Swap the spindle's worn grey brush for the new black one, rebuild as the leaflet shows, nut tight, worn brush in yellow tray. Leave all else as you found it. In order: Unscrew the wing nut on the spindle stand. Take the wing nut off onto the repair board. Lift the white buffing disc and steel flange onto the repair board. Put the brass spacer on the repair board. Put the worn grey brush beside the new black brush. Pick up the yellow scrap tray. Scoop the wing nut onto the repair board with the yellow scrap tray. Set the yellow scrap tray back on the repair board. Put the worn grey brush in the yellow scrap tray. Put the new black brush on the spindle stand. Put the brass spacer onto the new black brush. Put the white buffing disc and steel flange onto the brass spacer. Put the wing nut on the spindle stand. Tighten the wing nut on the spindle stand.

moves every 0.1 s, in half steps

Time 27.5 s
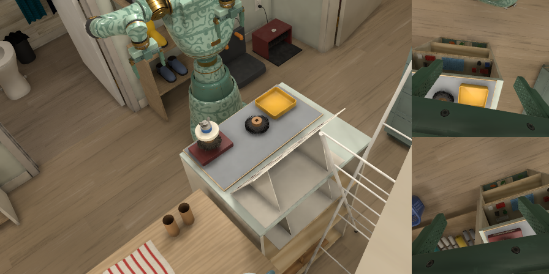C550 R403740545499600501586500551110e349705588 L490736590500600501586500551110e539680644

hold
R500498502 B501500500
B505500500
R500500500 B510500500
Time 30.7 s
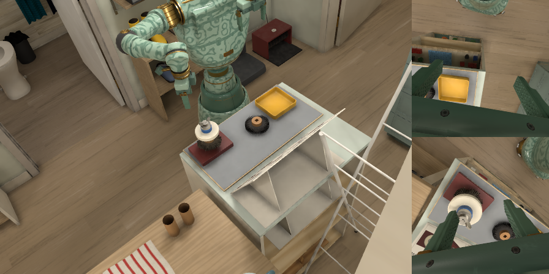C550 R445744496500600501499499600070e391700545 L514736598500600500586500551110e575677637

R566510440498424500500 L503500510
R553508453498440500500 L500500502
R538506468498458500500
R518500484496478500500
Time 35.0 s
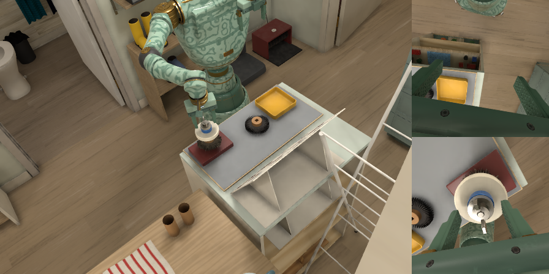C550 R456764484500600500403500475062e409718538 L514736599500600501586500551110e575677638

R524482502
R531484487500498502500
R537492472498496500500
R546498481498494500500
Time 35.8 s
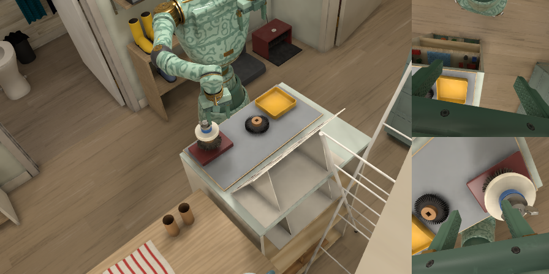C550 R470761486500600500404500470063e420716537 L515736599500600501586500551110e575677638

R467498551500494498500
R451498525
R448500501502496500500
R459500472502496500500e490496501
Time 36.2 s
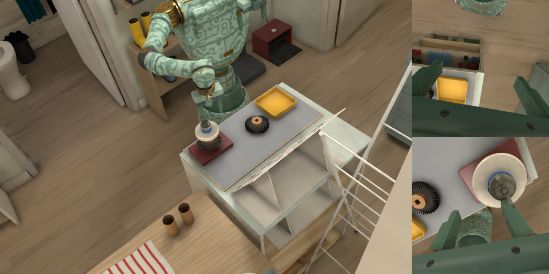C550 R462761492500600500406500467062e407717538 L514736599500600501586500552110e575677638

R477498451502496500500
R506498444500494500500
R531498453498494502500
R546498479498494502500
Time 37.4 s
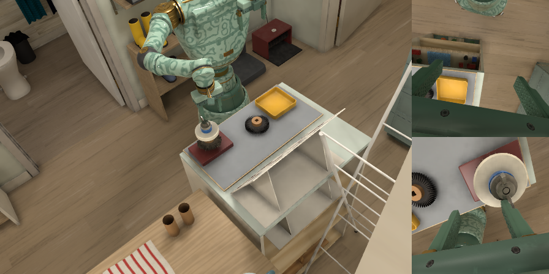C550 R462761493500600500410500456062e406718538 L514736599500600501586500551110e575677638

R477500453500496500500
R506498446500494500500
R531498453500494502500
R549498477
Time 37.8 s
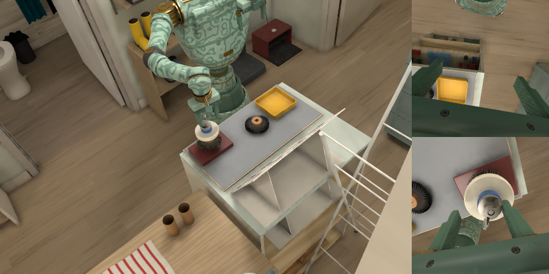C550 R461761483500600501412500453062e415718537 L514736599500600501586500551110e575677638

R552498505498496500500
R541496534498494500500
R523498553498494500500e468496501
R494498558500494500500
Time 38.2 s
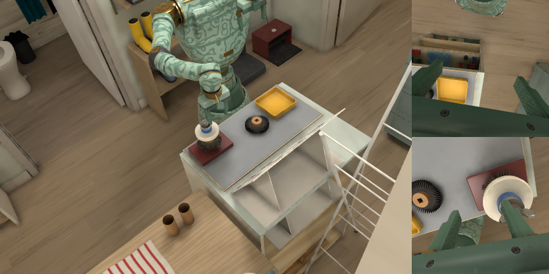C550 R470761487500600500414499450062e418717537 L514736598500600501586500551110e575677638

R466498553
R451498529502496498500
R445500502502496500500
R459498472502496500500
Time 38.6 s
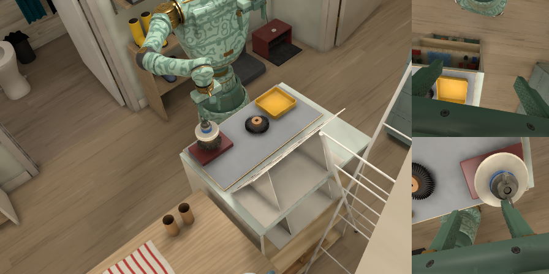C550 R461760493500600500415500447062e405718538 L514736599500600501586500551110e575677638

R479498454500496500500
R505498448500494500500
R531498453
R549498477498496500500
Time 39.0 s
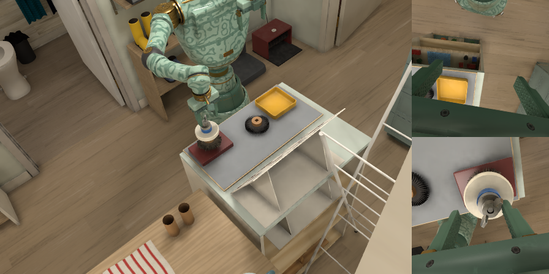C550 R461760484500600501417501444062e414718537 L514736599500600501586500551110e575677638

R552498503498494500500
R541498532498494500500
R525498553498494500500
R494498558500494500500
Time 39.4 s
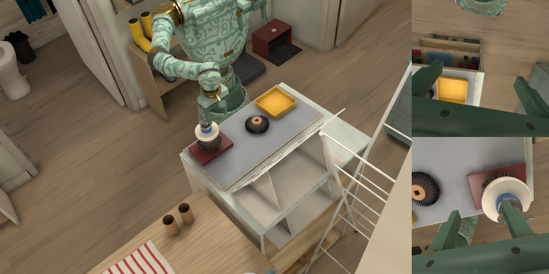C550 R469760488500600500420500440062e417718537 L514736599500600501586500551110e575677638

R466498553502496500500
R449500529502496498500
R445500502502496500500
R458498474502496500500
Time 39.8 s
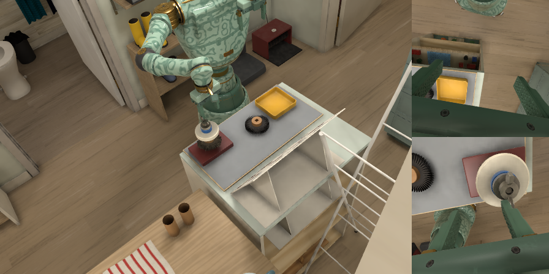C550 R461760494500600500422500437062e405719538 L514736599500600501586500551110e575677638

R477498453500496500500
R505498452500496502500
R526500460500496502500
R507506475
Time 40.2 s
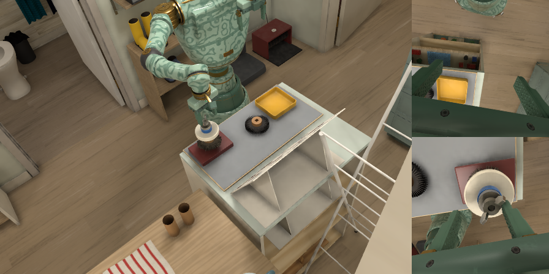C550 R460760485500600501424501435062e412719537 L514736599500600501586500551110e575677638

R473512487498498500500
R468510495
hold
hold
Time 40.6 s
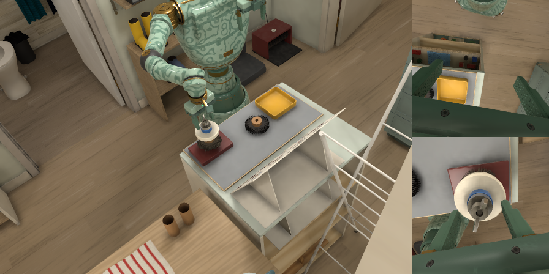C550 R456762483500600500425500434062e410720537 L514736599500600501586500551110e575677638

hold
hold
hold
R498498502
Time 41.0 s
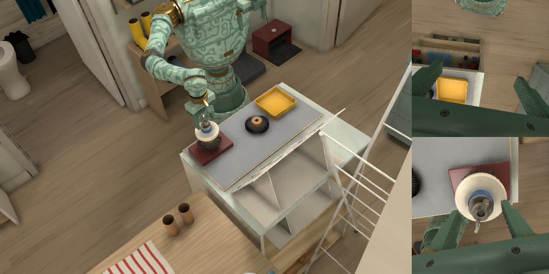C550 R456762484500600500425500434062e410720537 L514736599500600501586500551110e575677638

R498498502
hold
hold
R500500500
R500502500500500500460
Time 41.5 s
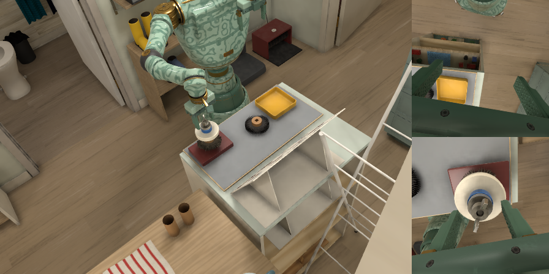C550 R456762483500600500424500434061e410720537 L514736599500600501586500551110e575677638

R500502500500500500460
R500500500500500500460
R500498500500500500476
hold
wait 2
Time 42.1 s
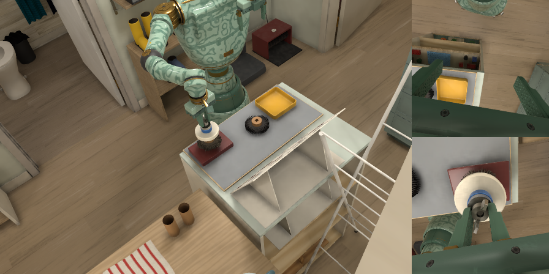C550 R456762483500600501424500434024e410720537 L514736599500600501586500551110e575677638

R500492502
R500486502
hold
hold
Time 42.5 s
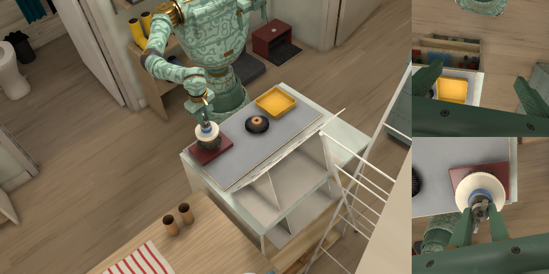C550 R456761483500600500425500434024e410719537 L514736599500600501586500551110e575677638

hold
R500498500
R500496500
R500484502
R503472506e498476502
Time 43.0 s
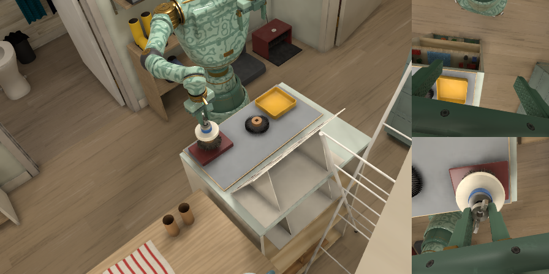C550 R456759484500600500425500434025e410719537 L514736599500600501586500551110e575677638

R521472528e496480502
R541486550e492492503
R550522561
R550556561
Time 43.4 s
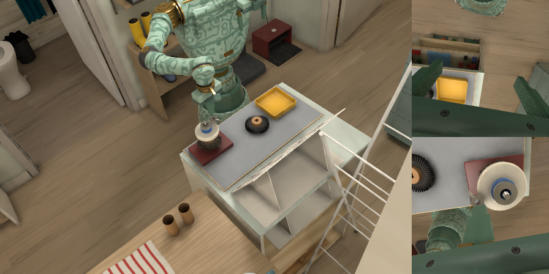C550 R465760494500600500425499434000e409717538 L514736599500600501586500551110e575677638

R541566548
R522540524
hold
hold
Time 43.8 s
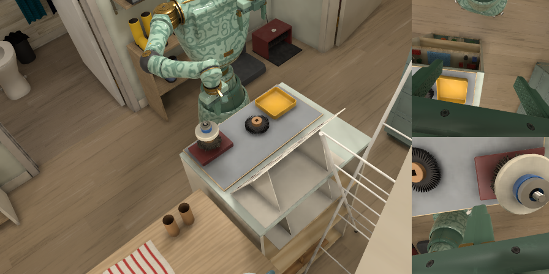C550 R469767498500600500425500434000e409721538 L514736599500600501586500551110e575677638

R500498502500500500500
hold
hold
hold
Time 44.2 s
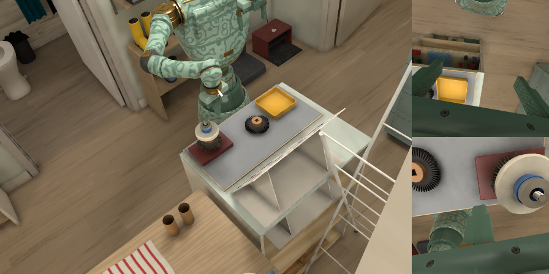C550 R469767498500600500425500434000e409721538 L514736599500600501586500551110e575677638

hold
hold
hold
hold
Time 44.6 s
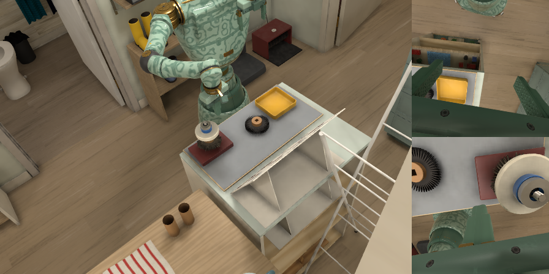C550 R469767498500600500425500434000e409721538 L514736599500600501586500551110e575677638

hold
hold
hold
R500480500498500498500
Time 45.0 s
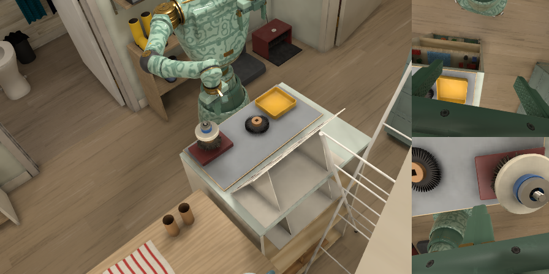C550 R469766498500600500425500434000e409721538 L514736599500600501586500551110e575677638

R498460500494500495540
R486454497489500491540
R475466491483500486540
R465488484478500482524
